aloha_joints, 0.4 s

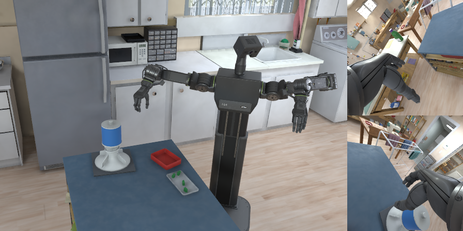R joints 148 83 -127 101 78 -75 45, 499 -469 414, 10 8 -99, 90 -43 5, 48, tips 13 9 104, 20 70 105, 5 70 105, -8 34 56, -18 33 49. L joints 149 64 -129 110 93 -69 43, 502 298 438, 0 0 -100, -100 0 0, 81, tips 13 10 103, 18 -89 104, 3 -90 105, -11 -90 102, -24 -88 86. Torso joints 838. Base. Camera 2071 28 1202, -88 -18 -45, -23 97 4
[2.607, 1.111, -2.249, 1.923, 1.626, -1.211, 0.745, 1.00, 0.013, 0.010, 0.103, 0.018, -0.089, 0.104, 0.003, -0.090, 0.105, -0.011, -0.090, 0.102, -0.024, -0.088, 0.086, 2.589, 1.441, -2.218, 1.768, 1.359, -1.314, 0.785, 0.60, 0.013, 0.009, 0.104, 0.020, 0.070, 0.105, 0.005, 0.070, 0.105, -0.008, 0.034, 0.056, -0.018, 0.033, 0.049, 0.838, 0.000, 0.000, 0.000]

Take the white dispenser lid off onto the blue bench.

[2.606, 1.110, -2.249, 1.922, 1.625, -1.211, 0.745, 1.00, 0.013, 0.010, 0.103, 0.018, -0.089, 0.104, 0.003, -0.090, 0.105, -0.011, -0.090, 0.102, -0.024, -0.088, 0.086, 2.468, 1.562, -2.232, 1.525, 1.221, -1.231, 0.625, 0.60, 0.013, 0.008, 0.104, 0.020, 0.070, 0.105, 0.005, 0.070, 0.105, -0.008, 0.034, 0.056, -0.018, 0.033, 0.049, 0.838, 0.000, 0.000, 0.000]
